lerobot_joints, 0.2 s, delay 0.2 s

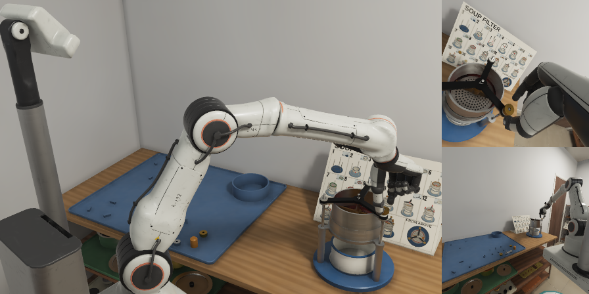R joints 30 23 85 14 49 -59, 696 -263 290, 1 0 -100, 100 1 1, 23, tips 21 35 177, 22 97 178, 9 62 105, -14 58 93, -31 56 85. Torso joints 519. Base. Camera -442 -795 1036, 63 65 -42, 71 -71 -4
{"j1.pos": 29.7, "j2.pos": 22.8, "j3.pos": 85.1, "j4.pos": 14.3, "j5.pos": 48.9, "j6.pos": -58.5, "grip.pos": 17, "thumb_x.pos": 21.4, "thumb_y.pos": 34.8, "thumb_z.pos": 176.7, "index_x.pos": 21.8, "index_y.pos": 97.4, "index_z.pos": 178.2, "middle_x.pos": 9.0, "middle_y.pos": 61.7, "middle_z.pos": 105.5, "ring_x.pos": -13.8, "ring_y.pos": 57.6, "ring_z.pos": 93.5, "little_x.pos": -30.6, "little_y.pos": 55.5, "little_z.pos": 84.6, "t1.pos": 518.7, "forward.pos": 0.0, "left.pos": 0.0, "turn_left.pos": 0.0}

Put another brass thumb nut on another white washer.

{"j1.pos": 29.7, "j2.pos": 22.6, "j3.pos": 83.9, "j4.pos": 13.2, "j5.pos": 50.5, "j6.pos": -58.0, "grip.pos": 17, "thumb_x.pos": 21.5, "thumb_y.pos": 35.3, "thumb_z.pos": 176.7, "index_x.pos": 21.2, "index_y.pos": 97.4, "index_z.pos": 178.2, "middle_x.pos": 8.9, "middle_y.pos": 61.6, "middle_z.pos": 105.1, "ring_x.pos": -13.9, "ring_y.pos": 58.3, "ring_z.pos": 92.7, "little_x.pos": -29.8, "little_y.pos": 55.4, "little_z.pos": 84.4, "t1.pos": 518.7, "forward.pos": 0.0, "left.pos": -0.1, "turn_left.pos": 0.0}
